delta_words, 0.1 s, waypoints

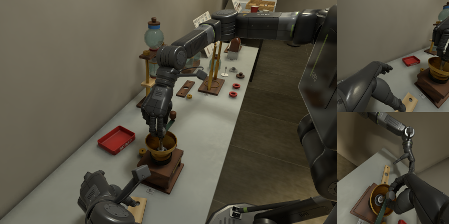R -12 440 519, 0 100 1, -40 0 -92, 20, tips 15 28 124, 24 64 125, 7 64 126, -10 40 62, -21 40 56. L -124 487 338, 20 83 53, 80 17 -57, 96, tips 15 12 123, 21 -106 124, 4 -106 125, -13 -107 122, -28 -104 102. Base. Camera 650, 1 58 81, 100 -2 0

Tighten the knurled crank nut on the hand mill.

R up 1 cw 10 close 14t501511497i499493498m500492497r500500498l501501499 L right 0 tipaway 0 B500500500
